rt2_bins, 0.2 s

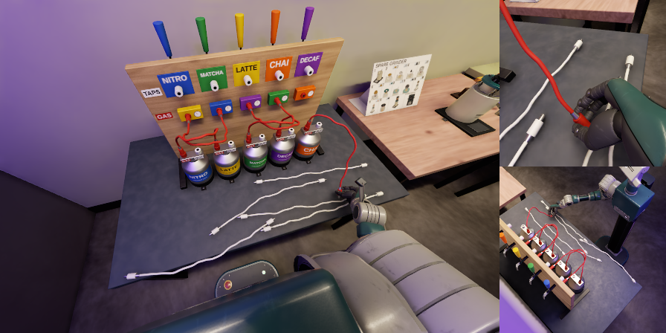R 317 -501 38, 62 18 -76, 9 -98 -16, 11, tips 16 35 123, 24 61 125, 3 60 124, -10 41 57, -22 42 52. Base. Head -16 56. Camera 118 -24 720, 54 -15 -83, -28 -96 0

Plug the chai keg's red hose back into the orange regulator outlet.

0 124 126 142 128 128 130 255 128 128 127 127 127 127 128 128 128 128 129 127 128 128 128 128 128 128 128 128
